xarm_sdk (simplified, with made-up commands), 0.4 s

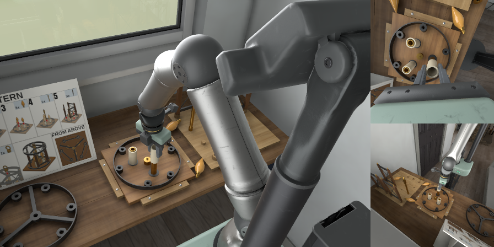R 468 40 893, 5 -12 -99, -94 -34 -1, 28. Camera -203 416 1719, 60 -44 -67, -51 -85 10
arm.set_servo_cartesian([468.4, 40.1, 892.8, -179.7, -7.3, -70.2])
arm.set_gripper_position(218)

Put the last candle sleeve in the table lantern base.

arm.set_servo_cartesian([468.9, 40.1, 864.2, -179.6, -7.3, -70.2])
arm.set_gripper_position(156)
